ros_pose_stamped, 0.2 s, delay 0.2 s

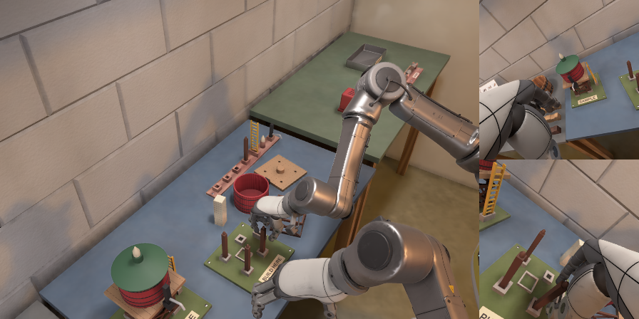R 673 -32 101, 5 -2 -100, 93 -36 5, 17, tips 15 28 134, 16 75 136, 7 46 76, -11 43 69. L 556 302 330, 0 0 -100, -100 0 0, 104, tips 9 10 133, 25 -112 135, 6 -113 135, -11 -113 131. Base. Camera 558 683 969, 19 -74 -64, -97 -24 -1
right_pose: {position: {x: 0.6726, y: -0.0316, z: 0.1012}, orientation: {x: 0.825, y: 0.565, z: 0.017, w: 0.022}}
right_gripper: {position: 0.0167}
right_thumb: {thumb_x: 0.0148, thumb_y: 0.0276, thumb_z: 0.1342}
right_index: {index_x: 0.0160, index_y: 0.0747, index_z: 0.1356}
right_middle: {middle_x: 0.0071, middle_y: 0.0463, middle_z: 0.0757}
right_ring: {ring_x: -0.0107, ring_y: 0.0434, ring_z: 0.0691}
left_pose: {position: {x: 0.5559, y: 0.3021, z: 0.3303}, orientation: {x: 0.708, y: -0.707, z: -0.001, w: 0.001}}
left_gripper: {position: 0.1037}
left_thumb: {thumb_x: 0.0088, thumb_y: 0.0099, thumb_z: 0.1331}
left_index: {index_x: 0.0249, index_y: -0.1124, index_z: 0.1349}
left_middle: {middle_x: 0.0065, middle_y: -0.1126, middle_z: 0.1353}
left_ring: {ring_x: -0.0113, ring_y: -0.1132, ring_z: 0.1313}
base: {forward: 0.0000, left: 0.0000, turn_left: 0.000}

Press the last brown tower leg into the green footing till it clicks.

right_pose: {position: {x: 0.6777, y: -0.0446, z: 0.1555}, orientation: {x: 0.825, y: 0.564, z: 0.017, w: 0.021}}
right_gripper: {position: 0.0171}
right_thumb: {thumb_x: 0.0147, thumb_y: 0.0267, thumb_z: 0.1340}
right_index: {index_x: 0.0158, index_y: 0.0737, index_z: 0.1357}
right_middle: {middle_x: 0.0071, middle_y: 0.0473, middle_z: 0.0797}
right_ring: {ring_x: -0.0107, ring_y: 0.0435, ring_z: 0.0704}
left_pose: {position: {x: 0.5561, y: 0.3022, z: 0.3300}, orientation: {x: 0.708, y: -0.707, z: -0.001, w: 0.001}}
